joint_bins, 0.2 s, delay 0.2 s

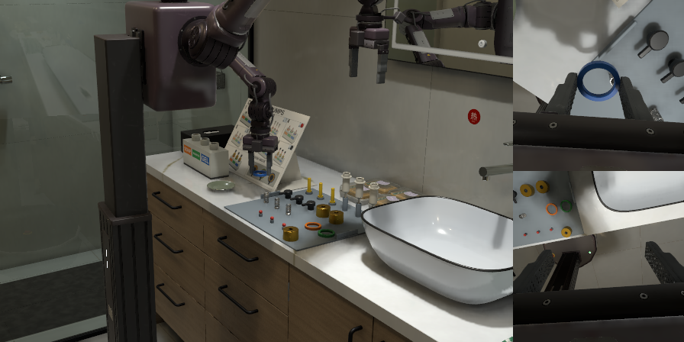R joints -22 139 31 102 -78 43 130, 460 -319 499, 0 0 -100, 0 -100 0, 110. L joints 86 41 -124 103 -55 -11 15, 409 193 109, 0 0 -100, 71 -71 0, 50. Torso joints 885. Base. Camera -519 -1685 746, 42 86 -29, 90 -44 0

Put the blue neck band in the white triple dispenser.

128 128 128 128 128 128 128 255 135 157 125 130 128 132 101 111 128 128 128 128
